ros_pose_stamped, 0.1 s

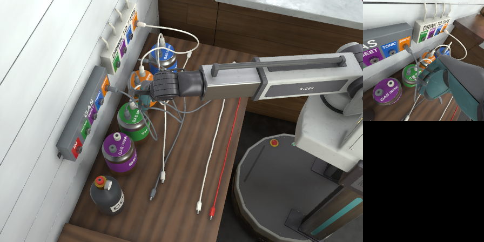R 603 413 1096, 11 34 -93, 63 -75 -20, 11, tips 15 33 121, 23 60 122, 5 59 123, -8 28 65, -17 31 56. Base. Camera 150 905 2155, 26 -42 -87, -85 -53 0
pose: {position: {x: 0.6026, y: 0.4128, z: 1.0965}, orientation: {x: -0.930, y: -0.321, z: -0.110, w: 0.145}}
gripper: {position: 0.0113}
thumb: {thumb_x: 0.0150, thumb_y: 0.0334, thumb_z: 0.1214}
index: {index_x: 0.0232, index_y: 0.0601, index_z: 0.1221}
middle: {middle_x: 0.0054, middle_y: 0.0593, middle_z: 0.1229}
ring: {ring_x: -0.0081, ring_y: 0.0283, ring_z: 0.0647}
little: {little_x: -0.0166, little_y: 0.0309, little_z: 0.0562}
base: {forward: 0.0000, left: 0.0000, turn_left: 0.000}

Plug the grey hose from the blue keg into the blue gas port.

pose: {position: {x: 0.6478, y: 0.4238, z: 1.0900}, orientation: {x: -0.964, y: -0.221, z: -0.091, w: 0.117}}
gripper: {position: 0.0000}
thumb: {thumb_x: 0.0169, thumb_y: 0.0532, thumb_z: 0.1130}
index: {index_x: 0.0220, index_y: 0.0522, index_z: 0.1199}
middle: {middle_x: 0.0056, middle_y: 0.0481, middle_z: 0.1177}
ring: {ring_x: -0.0084, ring_y: 0.0285, ring_z: 0.0630}
little: {little_x: -0.0160, little_y: 0.0309, little_z: 0.0570}
base: {forward: 0.0002, left: 0.0001, turn_left: 0.000}
